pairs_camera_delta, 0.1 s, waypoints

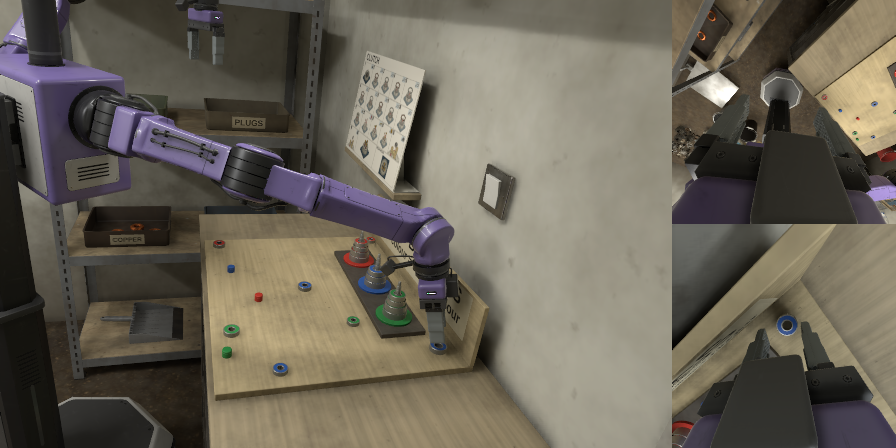R 203 209 976, 15 93 34, -23 37 -90, 47. L -364 -465 1368, -11 91 40, 78 33 -54, 94. Base. Camera 1481, 11 -91 -40

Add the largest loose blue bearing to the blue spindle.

R: position x=+7 y=+7 z=-5 rotation rx=+0.4 ry=-6.7 rz=-6.8 | L: position x=+0 y=+1 z=+0 | base forward=+0 left=+0 turn_left=+0.0
